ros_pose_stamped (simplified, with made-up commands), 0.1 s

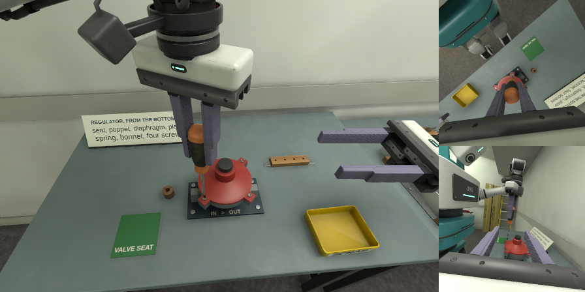R 375 -201 240, 0 100 0, 100 0 0, 71. L 368 31 250, 0 0 -100, 44 90 0, 29. Base. Head 0 46. Camera 151 0 489, 70 0 -72, 0 -100 0
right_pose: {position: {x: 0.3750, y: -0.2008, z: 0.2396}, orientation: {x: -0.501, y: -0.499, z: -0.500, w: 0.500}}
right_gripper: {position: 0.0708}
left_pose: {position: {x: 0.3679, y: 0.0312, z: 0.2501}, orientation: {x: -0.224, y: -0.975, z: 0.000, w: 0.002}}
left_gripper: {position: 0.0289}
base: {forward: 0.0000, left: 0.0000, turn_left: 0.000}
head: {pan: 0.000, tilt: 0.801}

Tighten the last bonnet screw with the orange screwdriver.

right_pose: {position: {x: 0.3748, y: -0.2008, z: 0.2397}, orientation: {x: -0.500, y: -0.500, z: -0.500, w: 0.500}}
left_pose: {position: {x: 0.3689, y: 0.0322, z: 0.2531}, orientation: {x: -0.026, y: -1.000, z: 0.001, w: 0.002}}
left_gripper: {position: 0.0000}
base: {forward: -0.0001, left: 0.0000, turn_left: 0.000}
head: {pan: -0.003, tilt: 0.800}
